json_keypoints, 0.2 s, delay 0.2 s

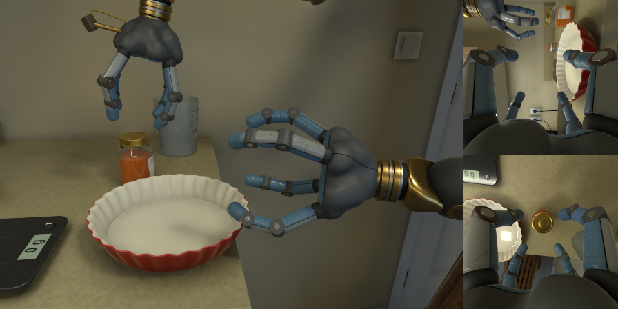R 800 -202 1070, 24 3 -97, -61 -78 -17, 99, tips 0 -59 179, 60 0 179, 0 60 179, -60 0 179. L 610 17 1038, 92 -39 -1, -28 -65 -71, 123, tips 0 71 179, 71 0 179, 0 -72 179, -72 0 179. Camera 701 475 1229, -13 -93 -35, -99 13 2
{"right": {"points": [772.1, -205.2, 1186.3, 836.6, -155.3, 1080.0, 764.1, -247.7, 1059.5], "thumb": [0.0, -59.4, 179.0], "index": [59.5, 0.0, 178.8], "middle": [0.0, 59.5, 178.8], "ring": [-59.5, 0.0, 178.8]}, "left": {"points": [499.7, 64.3, 1039.1, 590.0, -29.3, 987.9, 630.2, 64.0, 1089.0], "thumb": [0.0, 71.5, 179.1], "index": [71.3, 0.0, 178.8], "middle": [0.0, -71.5, 178.8], "ring": [-71.8, 0.0, 178.6]}}

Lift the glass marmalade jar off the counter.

{"right": {"points": [779.5, -201.3, 1176.2, 847.2, -155.3, 1070.1, 770.1, -244.0, 1049.5], "thumb": [0.0, -59.5, 179.1], "index": [59.8, 0.0, 179.3], "middle": [0.0, 59.8, 179.3], "ring": [-59.8, 0.0, 179.3]}, "left": {"points": [498.5, 64.7, 1039.6, 588.8, -29.0, 988.4, 629.0, 64.4, 1089.8], "index": [71.4, 0.0, 178.6], "middle": [0.0, -72.2, 178.6], "ring": [-72.2, 0.0, 178.6]}}
